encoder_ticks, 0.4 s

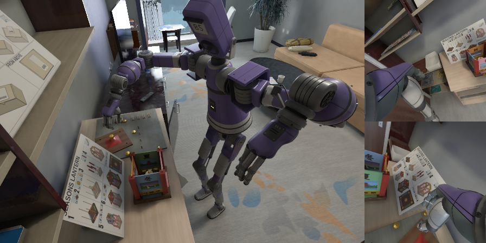R joints 98 54 -88 97 75 -53 20, 547 -190 235, 1 1 -100, 89 45 1, 40, tips 15 20 125, 24 74 126, 6 74 125, -10 40 66. L joints 86 107 -39 103 103 -86 2, 300 500 463, 0 0 -100, -100 0 0, 96, tips 15 12 123, 21 -106 124, 4 -106 125, -13 -107 122. Torso joints 518. Base. Camera 626 695 893, -37 -68 -63, -86 51 -4
3167,2662,1043,3153,2905,1449,2280,40,15,20,125,24,74,126,6,74,125,-10,40,66,3031,3270,1605,3221,3223,1071,2068,96,15,12,123,21,-106,124,4,-106,125,-13,-107,122,518,0,0,2048

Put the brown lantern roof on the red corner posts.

3147,2696,1026,3055,2854,1463,2365,39,15,20,125,24,74,126,6,74,125,-10,40,66,3029,3269,1602,3221,3221,1072,2069,96,15,12,123,21,-106,124,4,-106,125,-13,-107,122,519,0,0,2048
